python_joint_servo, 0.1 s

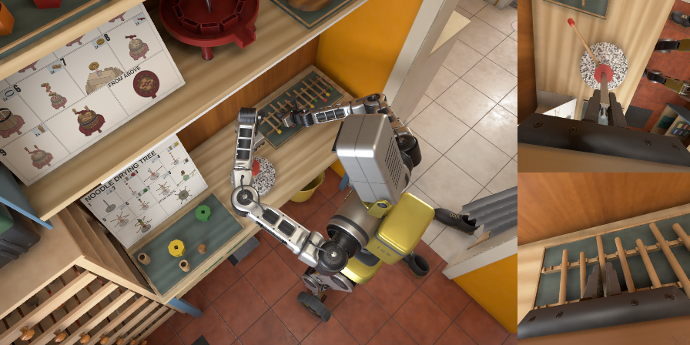R joints 58 46 -89 76 14 -39 -97, 617 -320 28, 75 -13 -64, -18 -98 0, 9. L joints 94 8 -86 64 -88 96 -43, 520 14 260, 0 0 -100, -99 16 0, 14. Torso joints 480. Base. Camera 41 527 1471, 29 -33 -90, -78 -62 -2
right.servo_j([1.008, 0.794, -1.548, 1.324, 0.253, -0.684, -1.689])
right.gripper.move(0.009)
left.servo_j([1.643, 0.133, -1.495, 1.117, -1.541, 1.678, -0.742])
left.gripper.move(0.014)
torso.move(0.480)
base.move(0.000, 0.000, 0.000)

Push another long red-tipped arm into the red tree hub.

right.servo_j([1.013, 0.798, -1.549, 1.330, 0.260, -0.687, -1.694])
right.gripper.move(0.000)
left.servo_j([1.637, 0.126, -1.500, 1.106, -1.544, 1.675, -0.748])
left.gripper.move(0.000)
